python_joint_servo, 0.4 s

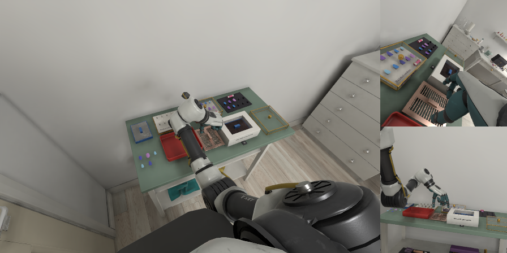R joints 22 2 83 -39 -100 86, 472 -356 80, 6 -5 -100, -7 -100 5, 57, tips 15 1 126, 20 95 127, 5 52 104, -10 40 66, -22 39 59. Torso joints 393. Base. Camera 67 -39 691, 57 -30 -77, -45 -89 0
arm.servo_j([0.377, 0.027, 1.453, -0.684, -1.745, 1.501])
arm.gripper.move(0.057)
arm.move_thumb(0.015, 0.001, 0.126)
arm.move_index(0.020, 0.095, 0.127)
arm.move_middle(0.005, 0.052, 0.104)
arm.move_ring(-0.010, 0.040, 0.066)
arm.move_little(-0.022, 0.039, 0.059)
torso.move(0.393)
base.move(0.000, 0.000, 0.000)

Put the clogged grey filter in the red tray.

arm.gripper.move(0.072)
arm.move_thumb(0.015, -0.012, 0.123)
arm.move_index(0.016, 0.106, 0.123)
arm.move_middle(0.006, 0.043, 0.075)
arm.move_little(-0.021, 0.039, 0.059)
